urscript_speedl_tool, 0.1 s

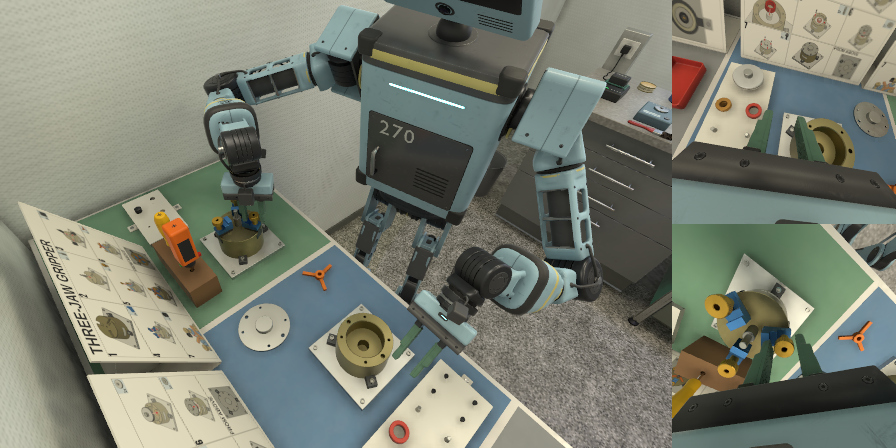R -172 635 607, 1 100 0, 100 -1 2, 32. L 164 621 243, -57 64 -51, -67 0 74, 32. Base. Camera 771, 4 73 68, 100 -5 0

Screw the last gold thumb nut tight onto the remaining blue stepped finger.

speedl(in_tool([0.000, 0.000, 0.000, -0.01, 0.02, -2.03]), a=5) # right
rq_move(181) # right
speedl(in_tool([0.000, 0.000, 0.000, 0.00, 0.00, 0.00]), a=5) # left
rq_move(182) # left
set_base([0.000, 0.000, 0.00])
